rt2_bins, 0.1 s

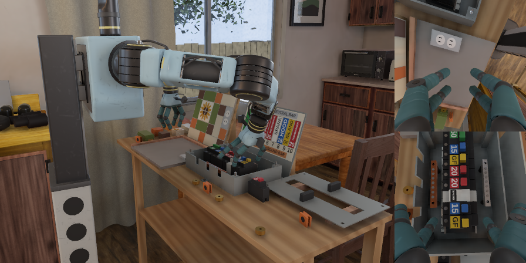R 468 -89 86, -4 45 -89, 99 10 1, 112, tips 19 -92 115, 19 92 115, -19 51 131, -19 -52 131. L 326 254 146, 0 0 -100, -93 -37 0, 35, tips 19 25 131, 19 -26 131, -19 -25 131, -19 25 131. Base. Camera -147 -1078 497, 39 88 -26, 91 -41 -2

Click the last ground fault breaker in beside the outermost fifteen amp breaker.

0 128 128 131 128 128 128 0 128 128 128 128 128 128 128 128 128 128 128 128 128 128 128 128 128 128 175 128 128 128 128 128 128 128 128 128 128 128 128 128 128 128
